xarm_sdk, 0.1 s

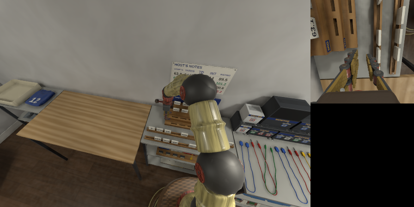R 645 49 174, 1 -1 -100, -95 30 -1, 20. Base. Camera 58 186 991, 67 -5 -74, -8 -100 0
arm.set_servo_cartesian([645.3, 48.6, 174.5, -179.3, -0.5, -107.3])
arm.set_gripper_position(128)
base.move(0.0, 0.0, 0.0)

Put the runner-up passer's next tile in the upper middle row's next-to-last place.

arm.set_servo_cartesian([633.3, 100.8, 155.2, -179.4, -0.1, -107.3])
